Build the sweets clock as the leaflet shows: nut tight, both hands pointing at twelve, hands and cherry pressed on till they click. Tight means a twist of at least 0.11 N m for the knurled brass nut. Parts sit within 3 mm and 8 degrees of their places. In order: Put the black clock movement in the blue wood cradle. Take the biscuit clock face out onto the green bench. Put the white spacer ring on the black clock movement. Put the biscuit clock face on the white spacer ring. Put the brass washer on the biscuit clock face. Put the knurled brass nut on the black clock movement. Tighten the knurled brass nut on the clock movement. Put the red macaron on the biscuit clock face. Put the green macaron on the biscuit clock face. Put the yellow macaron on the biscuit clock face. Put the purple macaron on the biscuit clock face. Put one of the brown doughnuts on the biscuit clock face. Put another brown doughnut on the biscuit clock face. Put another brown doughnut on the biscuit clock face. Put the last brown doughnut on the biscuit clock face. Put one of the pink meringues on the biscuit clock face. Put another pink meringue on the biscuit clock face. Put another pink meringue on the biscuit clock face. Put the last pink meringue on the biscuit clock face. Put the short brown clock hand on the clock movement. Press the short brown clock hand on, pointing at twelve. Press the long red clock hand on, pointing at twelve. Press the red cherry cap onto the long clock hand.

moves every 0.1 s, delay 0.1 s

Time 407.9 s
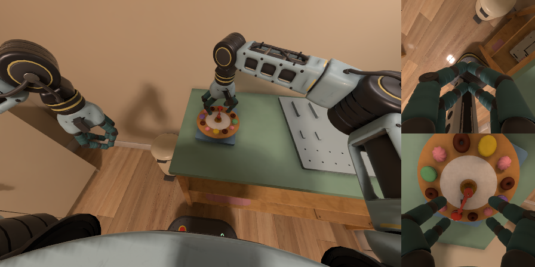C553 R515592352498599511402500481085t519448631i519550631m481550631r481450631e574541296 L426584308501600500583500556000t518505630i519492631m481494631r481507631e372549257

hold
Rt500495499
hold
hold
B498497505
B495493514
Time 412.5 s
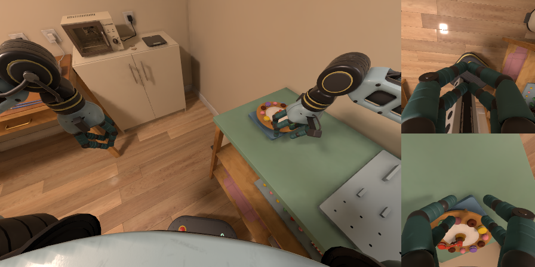C553 R577592321501599512402499520033t519477631i519526632m481526632r481475631e622546250 L426584308501600500583500556000t518505630i519492631m481494631r481507631e372549257

R577500458499518499500i500497499m500496499r500504499
R577500458499518499500t500508497i500489496m500487496r500513496
R578500458498518499500t500503499i500494498m500495498r500505498
R578500458498518499500t500499501i500500501m500501501r500499501
R578500458499518499500i500504502e493512454
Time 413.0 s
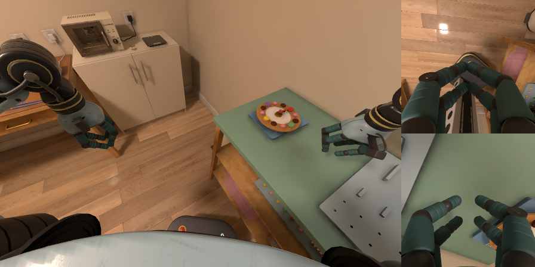C553 R609592305504599510410499543016t519483630i519516629m481516629r481484629e625552224 L426584308501600500583500556000t518505630i519492631m481494631r481507631e372549258

R577500458499518499500e492513459 Lm500503498
R577500457499518499500t500499500
R577500457499518499500
R577500457499518499500
R577500457499518499500
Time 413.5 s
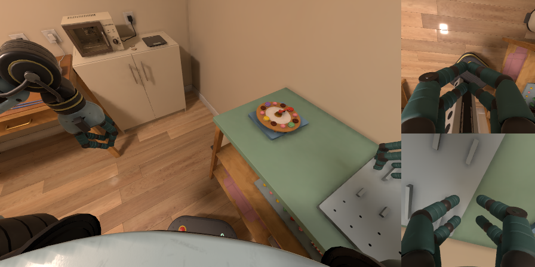C553 R641592288506599509424499564023t519480631i519520631m481520631r481480631e622555210 L426584308500600500583500556000t518505630i519492631m481493630r481507631e372549258

R576499457499518499500e498501494
R576500457499518499500e500500500
R575499458500517499500e503499508
R573500459500515499500
R569502461499513498500
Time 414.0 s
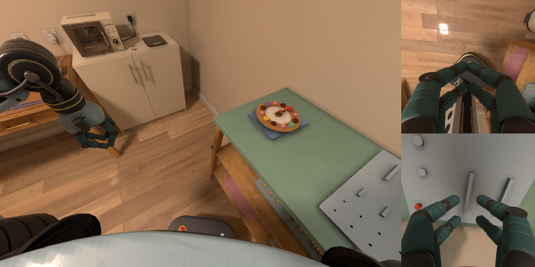C553 R672592271507600507442498581023t519480631i519520631m481520631r481480631e622555211 L426584308500600500583500556000t518505630i519492631m481493630r481507631e372549258

R562506464499510498500
R550514470
R537521478499504498500
R523522486
R513518491
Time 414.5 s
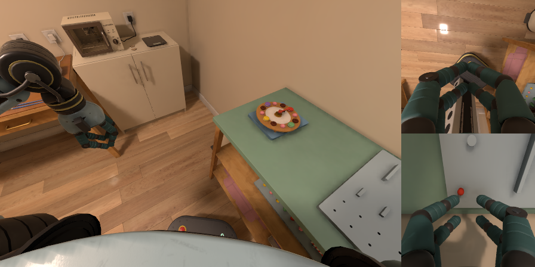C553 R694598259507600505451499587023t519480631i519520631m481520631r481480631e624553219 L426584308500600500583500556000t518505630i519492631m481493630r481507631e372549258

R506511495 Lm500504499
hold
hold
hold
hold
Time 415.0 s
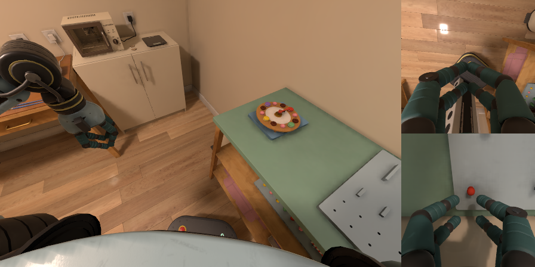C553 R696602258509600505452500587023t519480631i519520631m481520631r481480631e624553220 L426584308500600500583500556000t518505630i519492631m481494631r481507631e372549258

hold
hold
R497499500
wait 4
R498504500
R496510501501500500500
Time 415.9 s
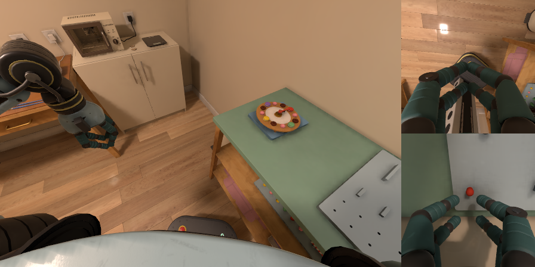C553 R696602258509600505451500587023t519480631i519520631m481520631r481480631e624553219 L426584308500600500583500556000t518505630i519492631m481494631r481507631e372549258

R496513501
R497512500
R499509499
R499506499
R499504499
